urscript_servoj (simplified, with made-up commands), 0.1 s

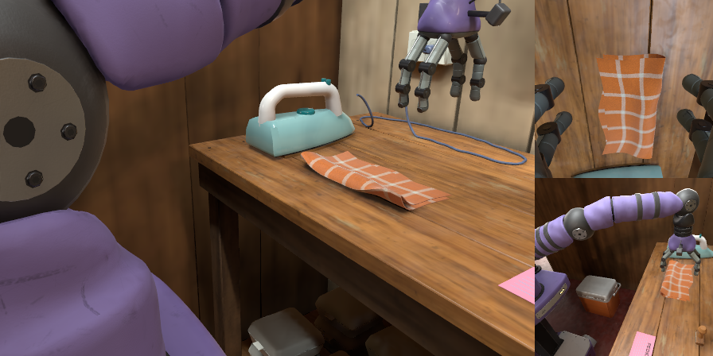R joints -17 65 20 30 -19 86 -153, 694 256 982, 1 0 -100, -100 0 -1, 106, tips 19 -61 147, 18 61 147, -18 61 147, -18 -61 147. Torso joints 542. Camera 59 -230 1137, 51 78 -36, 84 -54 0
servoj([-0.2992, 1.1341, 0.3563, 0.5213, -0.3285, 1.5051, -2.6708])
rq_move(41)
set_thumb([0.019, -0.061, 0.147])
set_index([0.018, 0.061, 0.147])
set_middle([-0.018, 0.061, 0.147])
set_ring([-0.018, -0.061, 0.147])
set_torso([0.542])

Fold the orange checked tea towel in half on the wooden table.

halt
